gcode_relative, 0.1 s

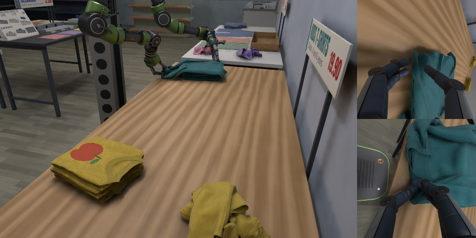R 221 -43 30, 46 39 -80, 83 14 55, 0, tips 0 -2 143, 12 -2 144, -12 8 147. L 557 151 73, 24 -61 -76, -1 -78 62, 30, tips 0 24 146, 12 -23 147, -12 -23 147. Base. Camera 412 -1583 504, -5 89 -45, 100 6 0

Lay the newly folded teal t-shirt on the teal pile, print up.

T2 G91 G1 X-2.5 Y1.0 Z0.7 A1.9 B0.4 C-0.1 S29.3
